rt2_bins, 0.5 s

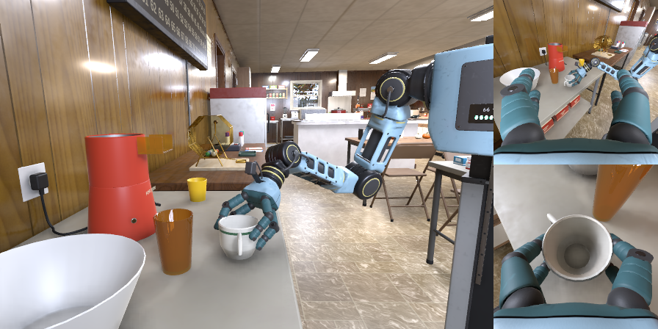R 527 -359 45, 77 14 -63, 18 -98 0, 73, tips 19 -42 131, 19 48 131, -19 43 131, -19 -39 131. L 546 69 319, -10 -99 -7, -99 10 5, 112, tips 19 66 131, 19 -66 131, -19 -66 131, -19 66 131. Camera 887 56 288, -66 -73 -18, -74 68 -2

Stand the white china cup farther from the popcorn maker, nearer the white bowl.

0 128 128 127 128 128 128 3 128 105 128 128 151 128 128 153 128 128 102 128 128 128 128 128 128 128 0 128 128 128 128 128 128 128 128 128 128 128 128
